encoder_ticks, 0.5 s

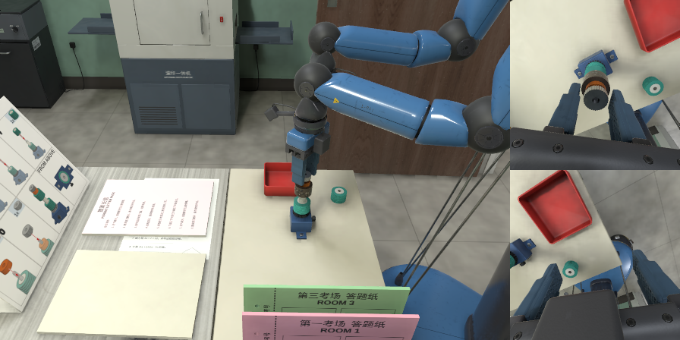R joints -22 12 86 0 -99 22, 483 -56 171, 0 0 -100, 0 -100 0, 94. L joints -9 5 93 0 -98 167, 467 154 158, 1 0 -100, -38 -93 0, 38. Torso joints 816. Base. Camera 343 928 746, 24 -77 -60, -95 -30 0
1802,2188,3030,2048,926,2294,94,1945,2109,3106,2048,933,3948,38,816,0,0,2048

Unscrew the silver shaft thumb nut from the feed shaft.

1801,2188,3030,2048,926,2295,94,1946,2112,3102,2050,928,3548,38,816,0,0,2048
